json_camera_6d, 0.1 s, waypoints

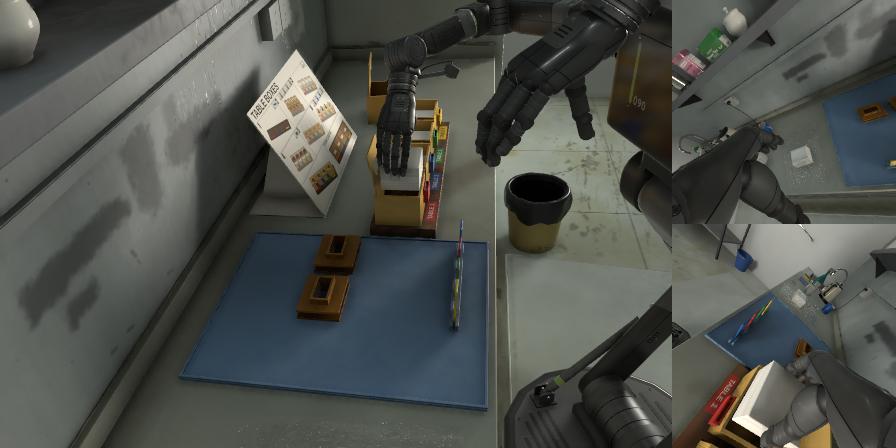R 145 -141 1330, 2 83 56, -20 56 -81, 86, tips 14 -4 125, 21 99 126, 4 95 126, -12 95 123, -28 99 105. L 221 -95 680, 9 83 55, 98 -17 10, 96, tips 15 12 123, 21 -106 124, 4 -106 125, -13 -107 122, -28 -104 102. Base. Camera 793, -9 -83 -56
{"right": {"position": [0.145, -0.141, 1.330], "rotation": [0.980, 0.095, -0.175, -0.198, 0.557, -0.807], "gripper": 0.086, "thumb": [0.014, -0.004, 0.125], "index": [0.021, 0.099, 0.126], "middle": [0.004, 0.095, 0.126], "ring": [-0.012, 0.095, 0.123], "little": [-0.028, 0.099, 0.105]}, "left": {"position": [0.221, -0.095, 0.680], "rotation": [-0.176, -0.535, 0.826, 0.980, -0.174, 0.096], "gripper": 0.096, "thumb": [0.015, 0.012, 0.123], "index": [0.021, -0.106, 0.124], "middle": [0.004, -0.106, 0.125], "ring": [-0.013, -0.107, 0.122], "little": [-0.028, -0.104, 0.102]}, "base": [0.000, 0.000, 0.000]}

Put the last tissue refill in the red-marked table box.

{"right": {"position": [0.141, -0.134, 1.333], "rotation": [0.980, 0.097, -0.174, -0.198, 0.555, -0.808], "gripper": 0.070, "thumb": [0.014, 0.028, 0.126], "index": [0.020, 0.083, 0.129], "middle": [0.004, 0.087, 0.126], "ring": [-0.012, 0.090, 0.123], "little": [-0.028, 0.100, 0.105]}, "left": {"position": [0.221, -0.094, 0.680], "rotation": [-0.177, -0.537, 0.825, 0.980, -0.175, 0.096], "gripper": 0.096, "thumb": [0.015, 0.012, 0.123], "index": [0.021, -0.106, 0.124], "middle": [0.004, -0.106, 0.125], "ring": [-0.013, -0.107, 0.122], "little": [-0.028, -0.104, 0.102]}, "base": [0.000, 0.000, 0.000]}
